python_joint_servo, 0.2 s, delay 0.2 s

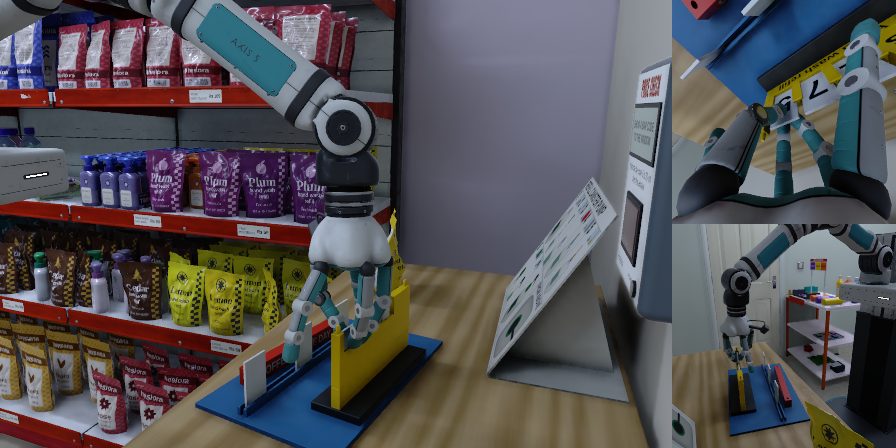R joints 0 58 69 -6 51 20, 738 -22 107, 3 -8 -100, 96 -28 6, 4, tips 0 -8 148, 99 -32 141, 7 9 148, -6 8 149, -90 -29 145. Torso joints 727. Base. Camera 844 -617 380, -20 96 -22, 98 21 0
arm.servo_j([0.004, 1.011, 1.203, -0.100, 0.893, 0.348])
arm.gripper.move(0.004)
arm.move_thumb(0.000, -0.008, 0.148)
arm.move_index(0.099, -0.032, 0.141)
arm.move_middle(0.007, 0.009, 0.148)
arm.move_ring(-0.006, 0.008, 0.149)
arm.move_little(-0.090, -0.029, 0.145)
torso.move(0.727)
base.move(0.000, 0.000, 0.000)

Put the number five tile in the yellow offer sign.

arm.servo_j([0.004, 1.010, 1.205, -0.100, 0.891, 0.348])
arm.gripper.move(0.016)
arm.move_thumb(0.000, -0.016, 0.147)
arm.move_index(0.104, -0.034, 0.138)
arm.move_middle(0.011, 0.014, 0.147)
arm.move_ring(-0.010, 0.014, 0.147)
arm.move_little(-0.098, -0.032, 0.141)
